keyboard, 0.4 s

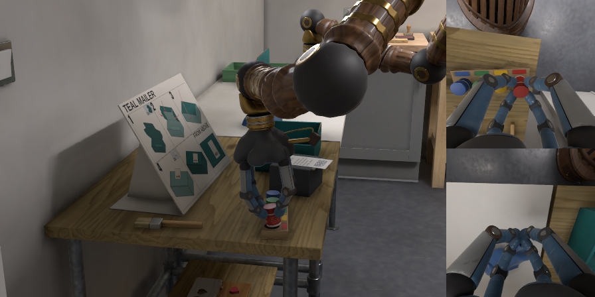R 289 505 2129, 0 100 0, -83 0 -56, 6, tips 0 -14 178, 12 -1 178, 1 12 178, -11 -2 178. L 96 536 1301, 11 99 -8, 62 -14 -77, 27, tips 0 24 178, 23 0 178, 0 -23 178, -24 0 178. Base. Camera 600, 0 29 96, 100 2 0

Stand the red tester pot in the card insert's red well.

R> x6 L> a2 f5 i1 j4 x15
